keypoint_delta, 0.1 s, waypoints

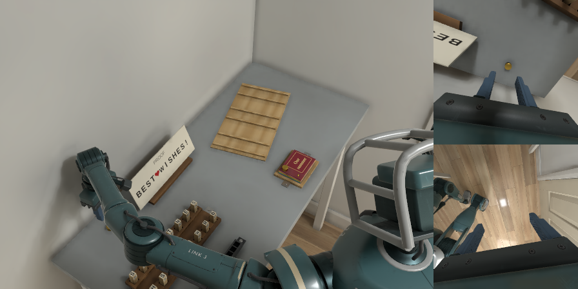R 575 1013 826, 0 100 0, 56 0 83, 95. L -326 1072 773, 0 100 -1, -41 -1 -91, 42. Base. Camera 1155, 0 72 69, 100 0 0

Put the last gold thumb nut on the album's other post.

R500500500500501501500501500 L500550500499500500497500500 B500500500
